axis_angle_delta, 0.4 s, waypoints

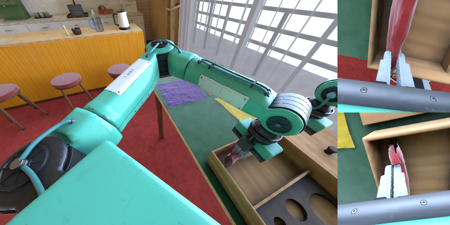R 599 -169 138, 6 6 -100, -54 -84 -8, 2. L 419 -49 136, 5 6 -100, -54 -84 -8, 10. Base. Camera 123 43 533, 58 39 -72, 55 -83 0

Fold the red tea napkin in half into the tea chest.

right position: -1.7 -2.8 -2.7; rotation: 0.85 -0.52 0.00 5.1; gripper: 0.0
left position: -1.7 -2.7 -2.7; rotation: 0.86 -0.50 -0.01 4.9; gripper: 0.6
base: 0.0 0.0 0.0
